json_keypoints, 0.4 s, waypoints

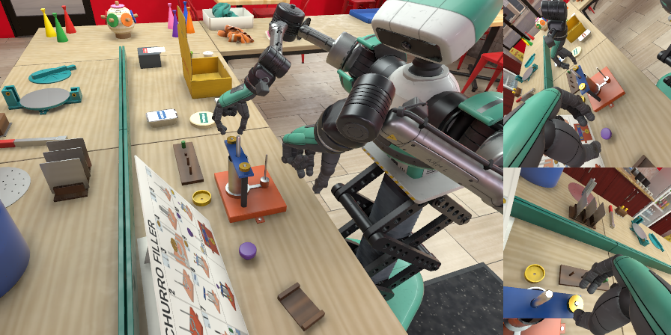R 533 -154 203, 0 0 -100, 91 -42 0, 30, tips 14 24 124, 24 69 126, 6 69 125, -10 41 64, -21 38 58. L 484 217 315, 0 1 -100, -3 100 1, 30, tips 15 -24 125, 24 -69 125, 7 -69 125, -10 -40 66, -21 -39 60. Base. Camera 736 607 690, -26 -74 -62, -95 30 4
{"right": {"points": [532.9, -153.7, 322.6, 509.8, -143.3, 202.6, 555.6, -164.5, 202.6], "thumb": [14.4, 23.9, 124.5], "index": [24.1, 69.3, 125.7], "middle": [6.3, 69.4, 125.2], "ring": [-9.8, 41.3, 64.5], "little": [-20.9, 38.4, 57.8]}, "left": {"points": [483.9, 216.1, 435.2, 483.7, 241.7, 315.4, 485.0, 191.8, 315.1], "thumb": [14.8, -24.3, 124.5], "index": [23.9, -69.3, 125.4], "middle": [6.6, -68.9, 125.3], "ring": [-9.6, -40.0, 65.8], "little": [-21.1, -38.9, 59.6]}, "base": [0.0, 0.0, 0.000]}

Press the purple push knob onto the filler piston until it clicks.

{"right": {"points": [539.6, -89.3, 368.9, 505.9, -85.0, 248.9, 573.0, -94.4, 248.9], "thumb": [14.6, 13.3, 124.5], "index": [24.1, 80.0, 125.7], "middle": [6.3, 80.1, 125.2], "ring": [-9.8, 41.1, 65.1], "little": [-21.3, 39.4, 59.6]}, "left": {"points": [483.8, 216.3, 435.3, 483.6, 241.9, 315.5, 484.8, 191.9, 315.2], "thumb": [15.0, -24.4, 124.5], "index": [23.9, -69.1, 125.3], "ring": [-9.6, -39.9, 65.7], "little": [-20.8, -38.8, 59.6]}, "base": [0.0, -0.1, 0.000]}
